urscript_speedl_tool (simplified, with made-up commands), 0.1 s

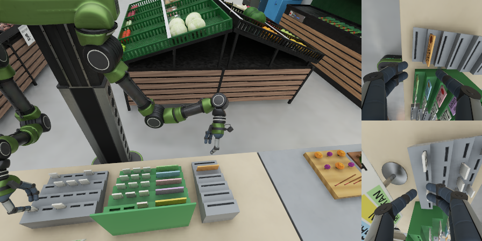R -546 723 222, 28 95 -13, -8 16 98, 18, tips 0 -18 145, 12 17 146, -12 17 146. L 189 713 506, -15 97 -19, 14 -17 -98, 56, tips 0 37 145, 12 -36 147, -12 -35 146. Base. Camera 1730, 4 72 69, 100 -5 0

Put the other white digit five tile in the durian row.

right: speedl(in_tool([0.068, 0.009, 0.029, 0.00, 0.00, 0.00]), a=5)
right: rq_move(219)
right: set_thumb([0.000, 0.000, 0.000])
right: set_index([0.000, 0.000, 0.000])
right: set_middle([0.000, 0.000, 0.000])
left: speedl(in_tool([0.000, 0.000, 0.000, 0.00, 0.00, 0.00]), a=5)
left: rq_move(142)
left: set_thumb([0.000, 0.000, 0.000])
left: set_index([0.000, 0.000, 0.000])
left: set_middle([0.000, 0.000, 0.000])
set_base([0.000, 0.000, 0.00])
